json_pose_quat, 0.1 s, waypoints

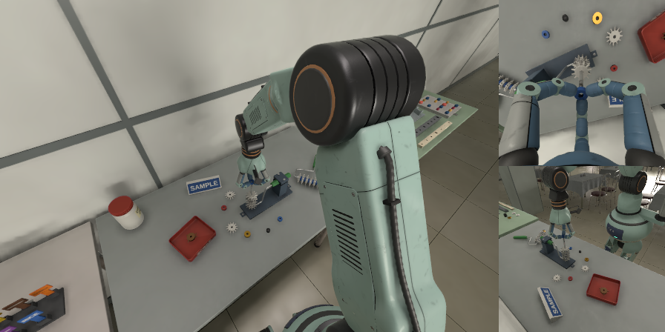R 476 16 178, -1 0 -100, 61 79 -1, 15, tips 0 -16 131, 13 7 131, -13 8 131. Base. Camera 46 182 755, 65 -24 -73, -35 -94 0
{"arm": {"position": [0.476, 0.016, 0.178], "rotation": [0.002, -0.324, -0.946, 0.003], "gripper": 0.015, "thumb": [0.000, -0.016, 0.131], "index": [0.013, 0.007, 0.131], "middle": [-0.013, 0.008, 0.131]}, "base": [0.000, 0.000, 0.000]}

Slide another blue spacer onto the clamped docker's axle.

{"arm": {"position": [0.476, 0.015, 0.172], "rotation": [0.002, -0.317, -0.949, 0.003], "gripper": 0.000, "thumb": [0.000, -0.013, 0.129], "index": [0.007, 0.004, 0.127], "middle": [-0.006, 0.004, 0.127]}, "base": [-0.001, 0.000, 0.000]}
